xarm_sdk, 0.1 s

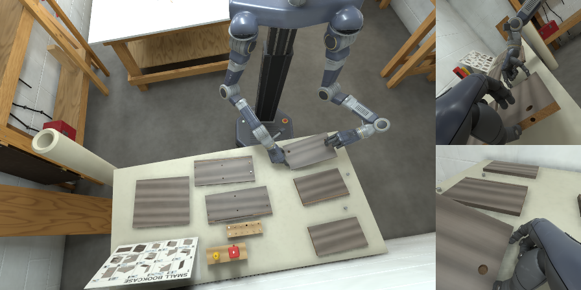R 470 36 796, -13 55 -83, 97 23 0, 46, tips 12 5 124, 14 88 126, 7 44 66, -10 41 59, -21 41 53. L 414 261 874, 10 -42 -90, -22 88 -43, 34, tips 14 -21 125, 23 -69 125, 6 -69 125, -10 -40 66, -22 -39 60. Base. Camera 921 -238 2031, -39 -8 -91, -3 100 -8
right.set_servo_cartesian([469.9, 36.1, 795.6, -179.8, -34.2, 103.1])
right.set_gripper_position(410)
right.move_thumb(12.3, 4.7, 124.5)
right.move_index(13.7, 88.0, 125.8)
right.move_middle(6.6, 43.9, 65.7)
right.move_ring(-9.9, 40.9, 58.5)
right.move_little(-21.3, 40.6, 53.0)
left.set_servo_cartesian([414.4, 260.7, 873.9, -154.6, -0.2, -166.2])
left.set_gripper_position(299)
left.move_thumb(14.4, -20.5, 124.7)
left.move_index(23.5, -69.5, 125.2)
left.move_middle(5.9, -69.2, 125.1)
left.move_ring(-10.0, -40.4, 66.1)
left.move_little(-21.6, -39.3, 59.7)
base.move(0.0, 0.0, 0.0)

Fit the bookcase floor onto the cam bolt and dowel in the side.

right.set_servo_cartesian([468.0, 37.1, 795.1, -180.0, -34.5, 103.3])
right.set_gripper_position(411)
right.move_thumb(14.4, 5.4, 124.6)
right.move_index(14.8, 88.5, 125.9)
right.move_middle(6.6, 43.9, 68.3)
right.move_ring(-9.8, 41.3, 60.6)
right.move_little(-21.3, 40.0, 54.7)
left.set_servo_cartesian([417.2, 243.7, 902.9, -158.3, -0.2, -166.8])
left.set_gripper_position(155)
left.move_thumb(16.0, -35.5, 122.2)
left.move_index(23.4, -69.1, 125.3)
left.move_middle(5.8, -68.5, 125.2)
left.move_ring(-9.3, -40.4, 66.2)
left.move_little(-20.9, -39.0, 59.1)
base.move(0.0, -0.1, 0.0)
